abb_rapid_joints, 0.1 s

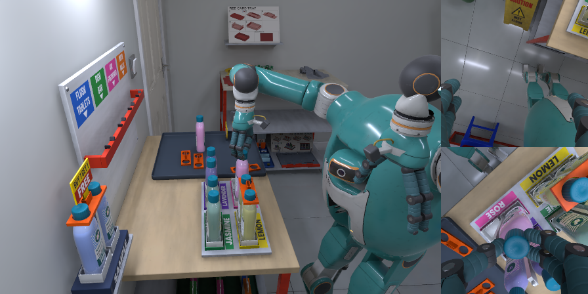R joints 95 68 -57 117 105 -100 33, 392 -176 207, 1 2 -100, 77 64 2, 20, tips 0 -19 144, 12 19 146, -12 18 146. L joints 14 134 31 123 -37 88 -42, 270 255 316, 0 0 -100, 0 -100 0, 126, tips 0 75 145, 12 -74 147, -12 -74 147. Torso joints 469. Base. Camera 714 594 676, -27 -84 -47, -95 30 0
T_ROB_R: MoveAbsJ [94.7,68.1,-56.5,117.4,105.5,-99.7,33.3], vmax, fine, tool0;
T_ROB_R: g_MoveTo 20.1;
T_ROB_R: Set_thumb [0.0,-18.6,144.3];
T_ROB_R: Set_index [11.5,19.1,145.9];
T_ROB_R: Set_middle [-11.5,18.1,145.6];
T_ROB_L: MoveAbsJ [13.8,133.7,31.2,122.8,-37.4,87.8,-41.9], vmax, fine, tool0;
T_ROB_L: g_MoveTo 126.1;
T_ROB_L: Set_thumb [0.0,75.1,145.4];
T_ROB_L: Set_index [11.5,-74.1,146.5];
T_ROB_L: Set_middle [-11.5,-74.1,146.5];
Set_torso [469.4];
Set_base [0.0,0.0,0.0];

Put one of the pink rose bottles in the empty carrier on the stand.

T_ROB_R: MoveAbsJ [93.5,68.2,-56.9,118.1,104.3,-98.7,33.3], vmax, fine, tool0;
T_ROB_R: g_MoveTo 5.1;
T_ROB_R: Set_thumb [0.0,5.5,133.6];
T_ROB_R: Set_index [11.5,-2.2,137.6];
T_ROB_R: Set_middle [-11.5,-0.9,137.8];
T_ROB_L: MoveAbsJ [13.8,133.7,31.2,122.9,-37.5,87.8,-41.9], vmax, fine, tool0;
Set_base [0.0,-0.1,0.0];
